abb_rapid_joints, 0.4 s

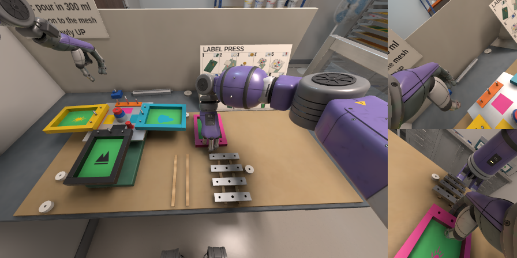R joints 111 19 -101 69 114 -98 -130, 475 -86 28, 4 -1 -100, -100 0 -4, 36, tips 15 21 124, 24 72 125, 6 72 125, -10 40 65. L joints 140 52 -111 69 104 -53 -1, 659 338 230, 0 0 -100, -96 26 0, 38, tips 15 -20 125, 24 -74 125, 6 -74 126, -10 -41 66. Torso joints 389. Base. Head -3 50. Camera 177 -3 464, 65 -3 -76, -4 -100 0
T_ROB_R: MoveAbsJ [111.4,19.1,-100.6,69.1,113.8,-97.7,-130.5], vmax, fine, tool0;
T_ROB_R: g_MoveTo 36.1;
T_ROB_R: Set_thumb [15.0,21.3,124.1];
T_ROB_R: Set_index [23.6,72.5,124.9];
T_ROB_R: Set_middle [5.9,72.2,125.3];
T_ROB_R: Set_ring [-9.7,40.1,64.7];
T_ROB_L: MoveAbsJ [140.3,52.3,-111.3,69.0,103.7,-53.1,-1.1], vmax, fine, tool0;
T_ROB_L: g_MoveTo 38.4;
T_ROB_L: Set_thumb [15.1,-20.3,124.7];
T_ROB_L: Set_index [24.2,-73.8,125.4];
T_ROB_L: Set_middle [6.4,-73.6,125.5];
T_ROB_L: Set_ring [-9.8,-40.5,66.1];
Set_torso [389.1];
Set_base [0.0,0.0,0.0];
Set_head [-2.5,49.7];

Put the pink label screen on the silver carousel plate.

T_ROB_R: MoveAbsJ [111.3,19.1,-100.6,69.0,113.8,-97.7,-130.5], vmax, fine, tool0;
T_ROB_R: g_MoveTo 36.3;
T_ROB_R: Set_thumb [15.2,21.0,124.1];
T_ROB_R: Set_middle [5.8,73.2,125.2];
T_ROB_R: Set_ring [-9.7,40.3,65.9];
T_ROB_L: MoveAbsJ [144.0,53.4,-114.9,86.5,91.6,-51.1,21.3], vmax, fine, tool0;
T_ROB_L: g_MoveTo 38.5;
T_ROB_L: Set_thumb [15.3,-20.1,124.7];
T_ROB_L: Set_middle [6.4,-73.7,125.5];
T_ROB_L: Set_ring [-9.8,-40.5,66.2];
